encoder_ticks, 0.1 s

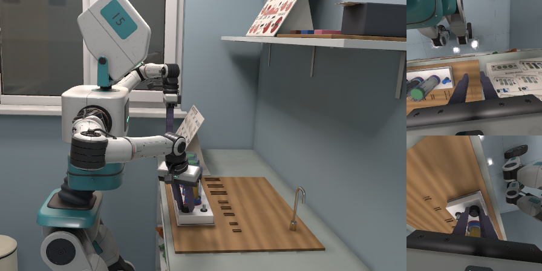R joints 109 86 -115 134 -87 60 -16, 356 -242 73, 20 38 -90, -88 47 0, 28. L joints 136 62 -108 129 -60 94 70, 308 241 220, 0 0 -100, -8 100 0, 35. Torso joints 327. Base. Camera 253 -1618 619, 11 97 -22, 99 -10 5
3283,3024,741,3576,1058,2731,1871,28,3594,2751,814,3520,1368,3121,2841,35,327,0,0,2048

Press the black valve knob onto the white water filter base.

3258,3006,725,3565,1035,2701,1876,18,3591,2747,812,3514,1367,3120,2837,35,327,0,0,2048
